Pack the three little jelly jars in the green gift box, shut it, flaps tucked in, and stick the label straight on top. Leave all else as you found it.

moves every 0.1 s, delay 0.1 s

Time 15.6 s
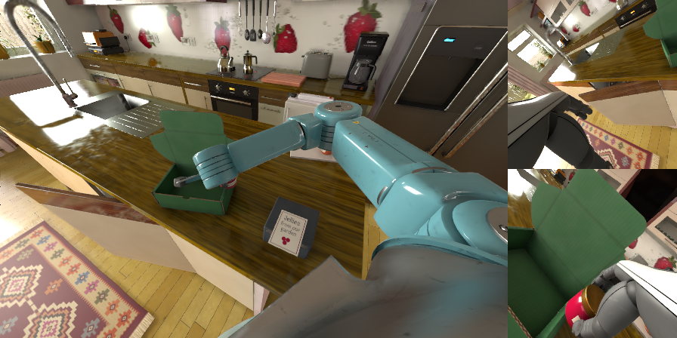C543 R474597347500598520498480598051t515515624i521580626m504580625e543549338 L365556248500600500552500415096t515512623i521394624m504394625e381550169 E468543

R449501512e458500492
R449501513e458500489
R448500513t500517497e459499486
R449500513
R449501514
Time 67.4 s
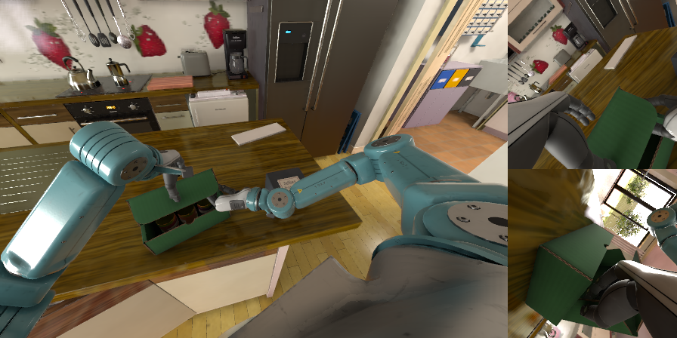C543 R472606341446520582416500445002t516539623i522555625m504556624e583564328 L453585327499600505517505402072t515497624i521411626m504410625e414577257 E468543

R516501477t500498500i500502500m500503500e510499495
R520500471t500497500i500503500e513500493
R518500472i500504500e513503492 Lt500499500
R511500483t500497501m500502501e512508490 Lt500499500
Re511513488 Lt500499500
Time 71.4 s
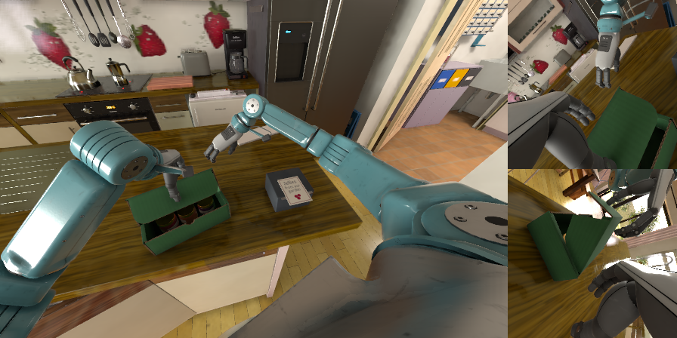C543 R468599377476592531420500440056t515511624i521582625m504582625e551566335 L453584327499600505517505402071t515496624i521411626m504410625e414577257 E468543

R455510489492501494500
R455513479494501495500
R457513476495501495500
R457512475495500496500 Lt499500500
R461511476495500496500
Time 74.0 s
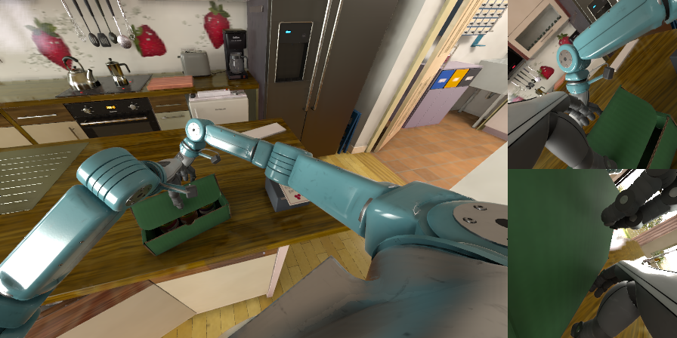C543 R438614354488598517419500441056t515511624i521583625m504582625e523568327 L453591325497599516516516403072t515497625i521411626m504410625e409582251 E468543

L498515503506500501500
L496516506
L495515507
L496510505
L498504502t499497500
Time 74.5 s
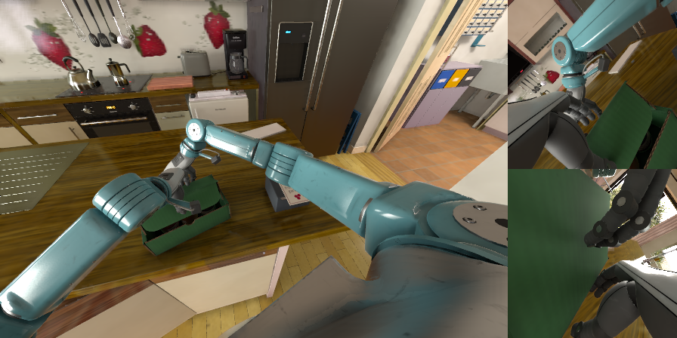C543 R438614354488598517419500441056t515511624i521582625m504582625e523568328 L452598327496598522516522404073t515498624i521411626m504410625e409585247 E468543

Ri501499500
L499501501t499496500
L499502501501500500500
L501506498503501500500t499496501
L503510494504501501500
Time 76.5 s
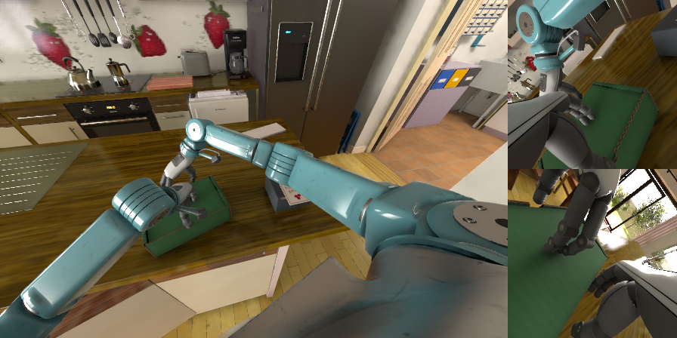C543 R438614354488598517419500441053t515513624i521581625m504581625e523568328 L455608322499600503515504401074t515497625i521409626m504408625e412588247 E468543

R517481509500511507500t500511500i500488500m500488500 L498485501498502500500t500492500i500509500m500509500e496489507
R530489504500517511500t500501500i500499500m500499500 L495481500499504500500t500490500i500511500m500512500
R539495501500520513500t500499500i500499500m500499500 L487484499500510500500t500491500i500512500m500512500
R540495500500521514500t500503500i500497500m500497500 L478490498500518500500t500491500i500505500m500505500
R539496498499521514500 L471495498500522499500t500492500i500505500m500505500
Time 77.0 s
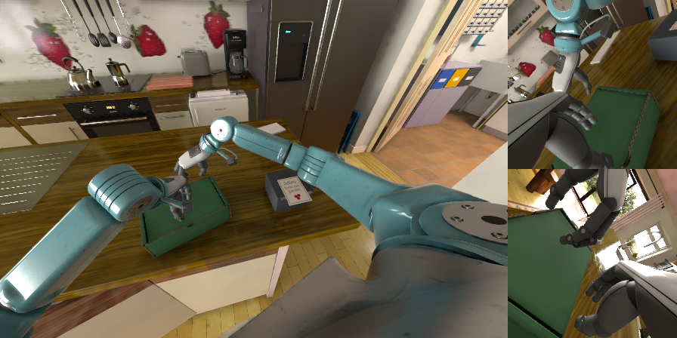C543 R451606357477595523407485465034t515521625i521570625m504571625e544574331 L451601321499600502504502400051t515488625i521422626m504422626e408584248 E468543

R538496498499522514500t500503500i500499500m500499500 L469496498500523499500t500499499m500503499
R538496499500522514500t501511498i500493499m500496499 L470496498500523500500i500501500m500502500
R537496498500522514500t500501500i500499500m500499500 L471496498501523500500t500499500i500502500m500501500
R536496498500521514500t499500500 L471497498501523500500t501489499i500507499m500504499
R535496498500521514500 L470496498501523500500t500497500i500501500m500501500
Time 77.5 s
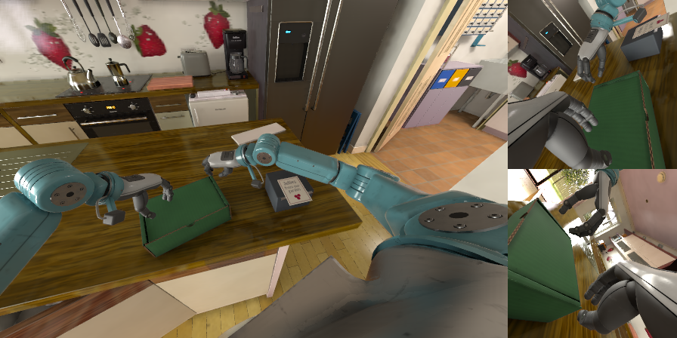C543 R471604357464587535408461504021t516529624i521564625m504566625e576582322 L435599320501600503462503408043t515483624i521425626m504425626e395579238 E468543

R535496499499522514500t500499500 L470496498500524500500
R536496499499522514500 L471497498500523500500
R536496499500522513500 L479497498500516500500
R537497500500523513500 L491499499500507500500
R538497500500523514500 L499500500500502500500
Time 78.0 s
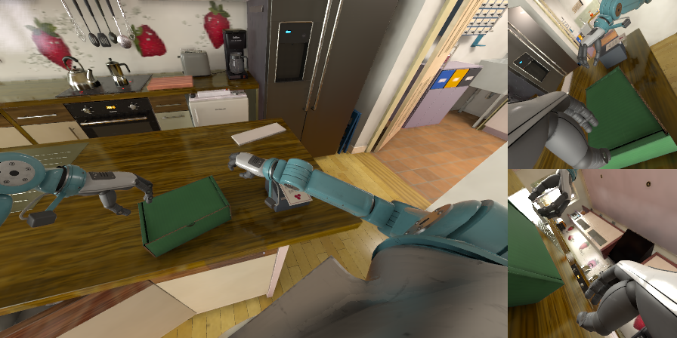C543 R492600357460576551433437540024t515527624i521566625m504566625e593596296 L422597320503600503432504427040t515481624i521426626m504426626e391573237 E468543

R539498500500523514500
R540497500500523513500
R541497500500523513500
R530499500499517509500
R513501500499508504500
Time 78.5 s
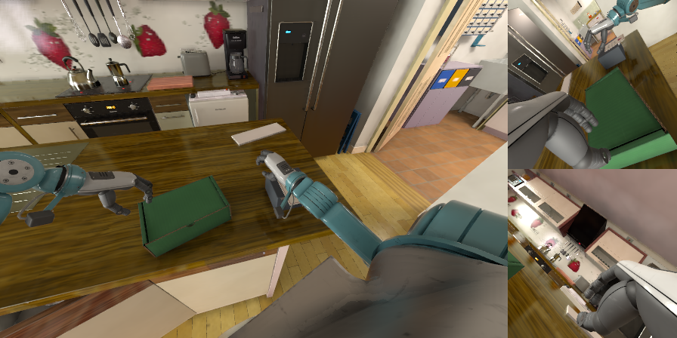C543 R512597357465567566468426559024t515527624i521566625m504566625e588609266 L422597320503600503431504427040t515481624i521426626m504426626e391573237 E468543

hold
R499502501
hold
hold
hold
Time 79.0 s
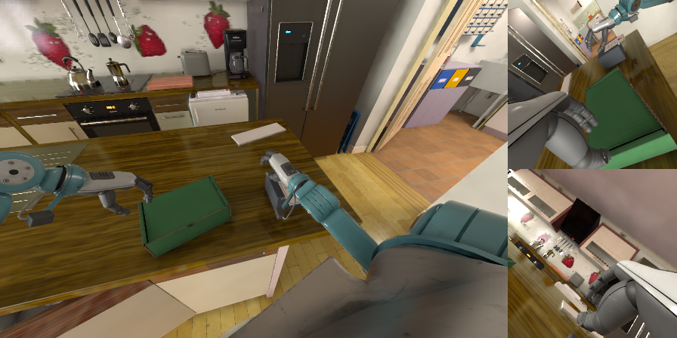C543 R513598357466567566470426560024t515527624i521566625m504566625e587609265 L422597320503600502431504427040t515481624i521426626m504426626e391573237 E468543

L499500499
hold
hold
hold
B498501498
B489505488
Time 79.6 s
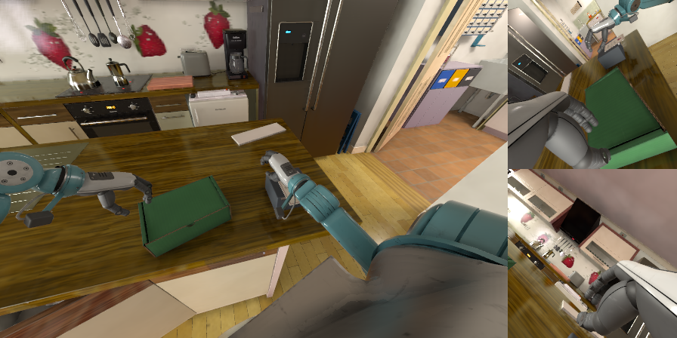C543 R513598357466567566470426560024t515527624i521566625m504566625e587609264 L422597319503600502431503427040t515481624i521426626m504426626e391573236 E468543

B476512472
B464519457
B457524449
R500499498 L500499498 B456525448
B461521453
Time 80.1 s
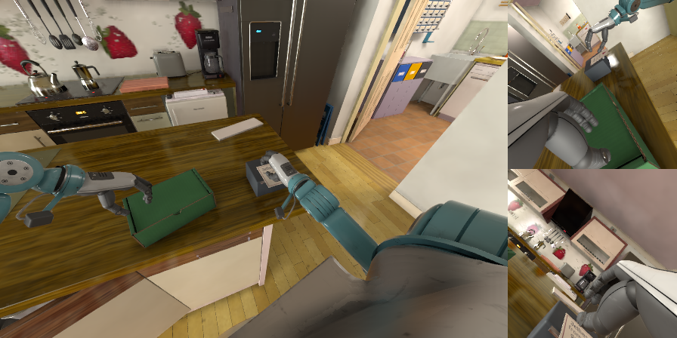C543 R513598357466567566470426560024t515527624i521566625m504566625e585609270 L422597319502600502431503427040t515481624i521426626m504426626e390573237 E468543

B471515466
B486507483
hold
hold
hold
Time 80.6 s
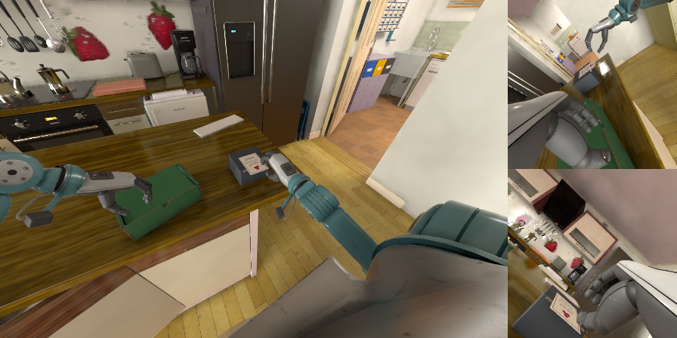C543 R513598357466567566470426560024t515527624i521566625m504566625e587609264 L422597319502600502431503427040t515481624i521426626m504426626e391573236 E468543

hold
hold
hold
hold
hold
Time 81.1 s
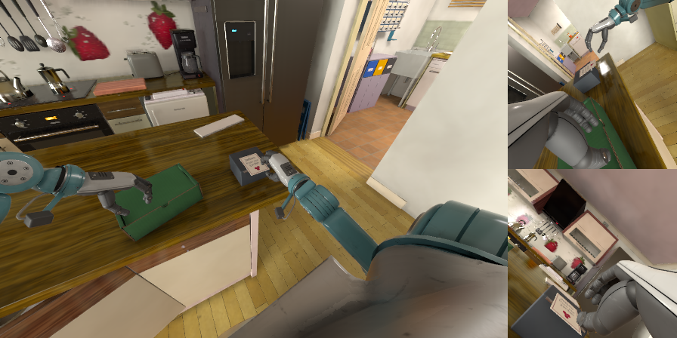C543 R513598357466567566470426560024t515527624i521566625m504566625e587609264 L422597319503600502431503427040t515481624i521426626m504426626e391573236 E468543

hold
R498510503
R496521507
R495525508
R494524508
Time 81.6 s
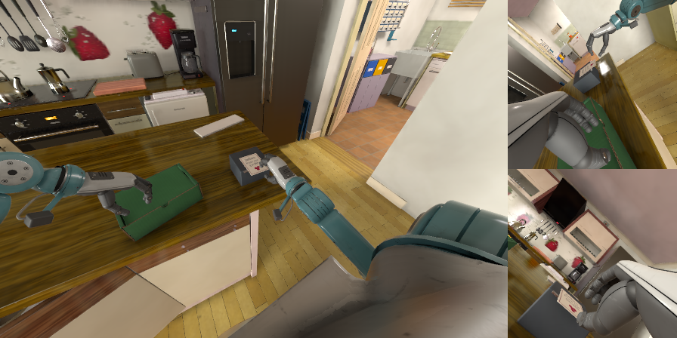C543 R511605359466567566470426560024t515527624i521566625m504566625e584611263 L422597319503600502431503427040t515481624i521426626m504426626e391573236 E468543

R494516511
R493508513
R493503514
R493500513
R496499508
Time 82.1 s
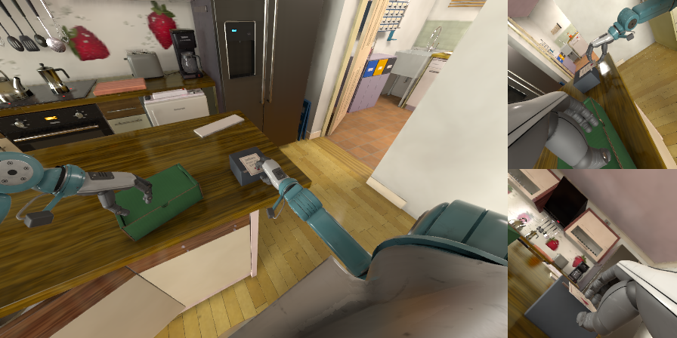C543 R508609366466567566470426560024t515527624i521566625m504566625e579613268 L422597319503600502431503427040t515481624i521426626m504426626e391573236 E468543

hold
hold
R500500500t500502500i500497500m500497500
Rt500504500i500495500m500495500
Rt500504500i500495500m500495500
Rt500504500i500495500m500495500
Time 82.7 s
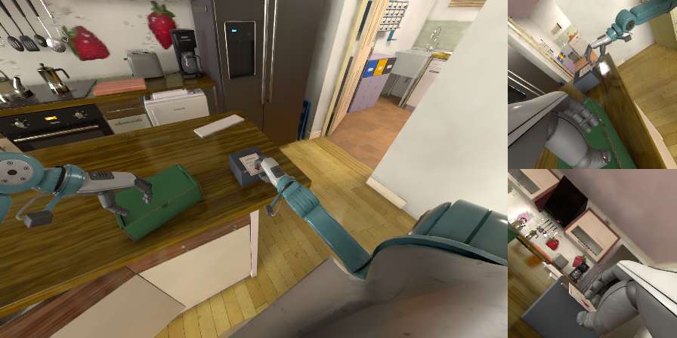C543 R507609367466567566470426560018t515530624i521563625m504563625e579613268 L422597319503600502431504427040t515481624i521426626m504426626e391573236 E468543

Rt500504500i500495500m500495500
Rt500504500i500495500m500495500
Rt500504500i500495500m500495500
Rt500504500i500494500m500495500
Rt500505500i500494500m500500499
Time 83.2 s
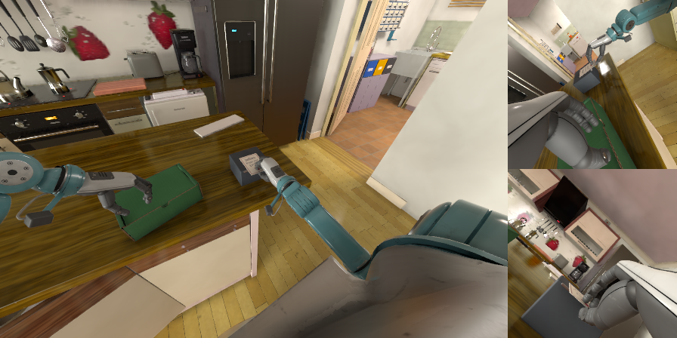C543 R507609367466567566470426559007t515534625i521556626m504556626e579613268 L422597319503600502431504427040t515481624i521426626m504426626e391573237 E468543

Rt500502499i500498499m500498499
R500501501t500508497i499495497m500496498
Ri499495497
Rm500498499
Rm500497499
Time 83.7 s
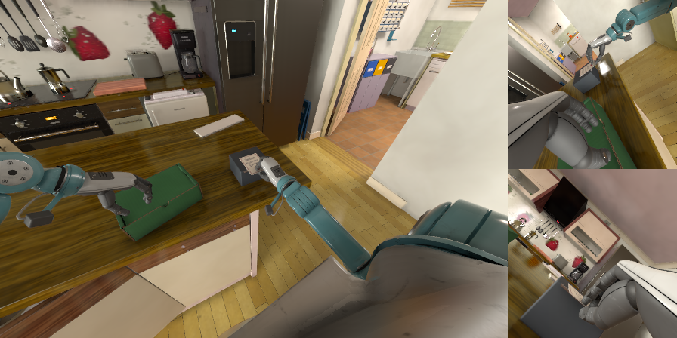C543 R507609367466566566470425559004t515536624i521554626m504555625e579613269 L422597319503600502431504427040t515481624i521426626m504426626e391573237 E468543

Ri500495498
Ri500494498
Rt501508498i499493498m500496499
Ri499493497m500496498
R500498501t501510497i499492497m500495498
R500493502t501510497
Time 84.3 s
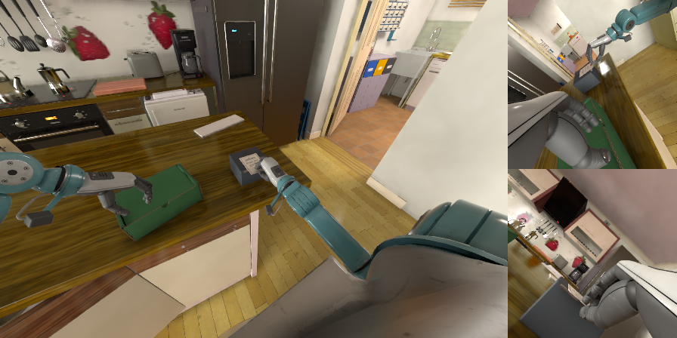C543 R507609367466566566470425559002t515537624i521553625m504555625e579613269 L422597319503600502431504427040t515481624i521426626m504426626e391573237 E468543

R499489503t501510497i499491497m501495498
R499486503t501509497i499489496m501495498
R498483504t501510497m501494498
R497480505t501511496i499489495m500494497
R497478507t501512496i499488495
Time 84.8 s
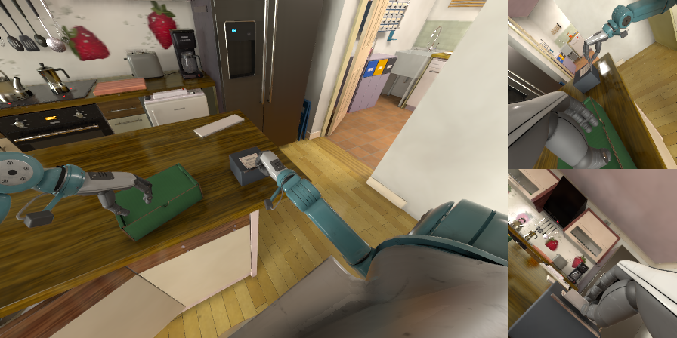C543 R507602368466567566470426560000t515541623i521552625m505552625e579612275 L422597319503600502431504427040t515481624i521426626m504426626e391573237 E468543

R497478507t501513495i499487495m500494497
R497485505t502514494i500487494
Rt502515494i500486494m500493497
Rt502517493
hold
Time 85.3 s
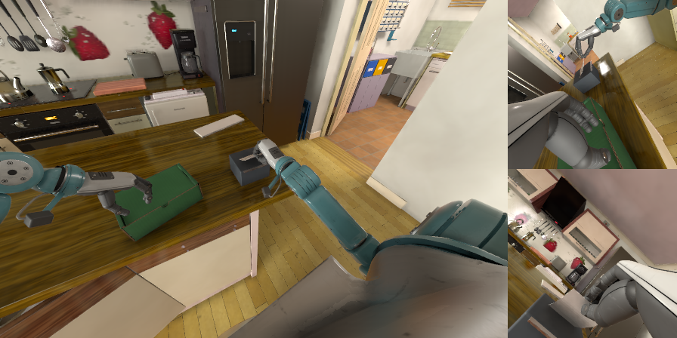C543 R505594371466567566469426560000t516541623i524550625m504552625e579610281 L422597319503600502431504427040t515481624i521426626m504426626e391573236 E468543

Rt501519492i496487493m501492495
hold
Rt502521491i494487493m501491495
R501500500
hold
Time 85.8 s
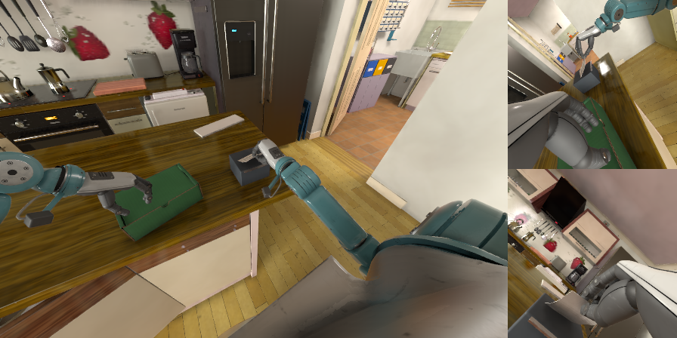C543 R505594371466567566470426560000t516540623i527548624m503552625e579611281 L422597319503600502431504427040t515481624i521426626m504426626e391573236 E468543

hold
Ri493487494m502490494
hold
R499494502 L495500502500499500500
R497482506 L485500505500496500500
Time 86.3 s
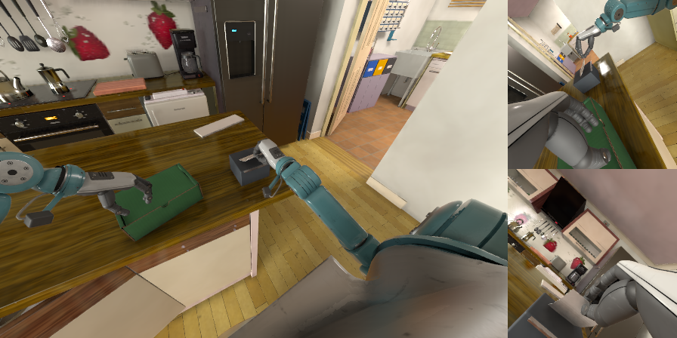C543 R506594371466567566470426560000t515541623i520550625m505551624e579610281 L422597319503600502432503427040t515481624i521426626m504426626e391573237 E468543

R497471505 L478500507500494500500
R498463499 L476500508500494500500
R489466492500499500500e493494523 L477500508500494500500
R473479486500497500500e479500518 L477499508500494500500
R458492484500496500500e467506510 L476500508500494500500
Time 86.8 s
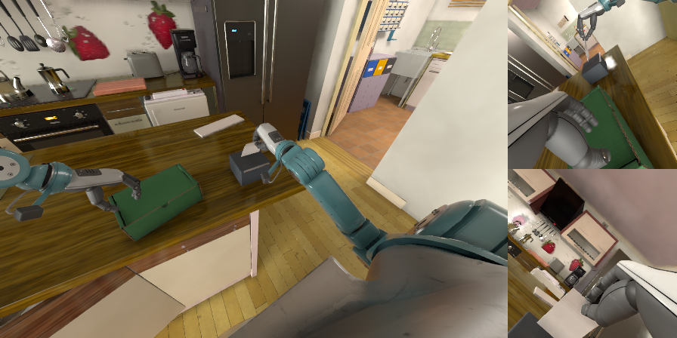C543 R501579370465567566469426559000t515541623i520551625m505551624e574608293 L410597323503600502439503421040t515481624i521426626m504426626e390571237 E468543

R452500484500496500500e462507505 L476500508501494501500
R450503484500495500500 L476500508501494501500
R451504483500495500500 L477500508500494500500
R451504484500495500500 L483500506500495500500
R450504484500495500500 L491500503
